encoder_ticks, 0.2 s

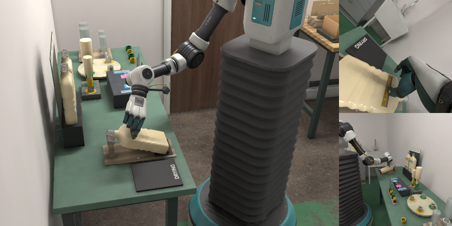R joints 20 17 71 -131 53 108, 577 -193 119, 35 -9 -93, 63 76 16, 32, tips 16 12 123, 15 74 125, 6 44 73, -10 40 66, -22 40 58. Torso joints 428. Base. Camera 1414 730 987, -63 -56 -53, -67 74 1
2279,2240,2857,562,2656,3280,32,16,12,123,15,74,125,6,44,73,-10,40,66,-22,40,58,428,0,0,2048

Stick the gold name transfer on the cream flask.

2283,2235,2844,561,2652,3272,43,16,1,123,15,75,125,6,45,73,-10,40,66,-22,39,59,428,0,0,2048
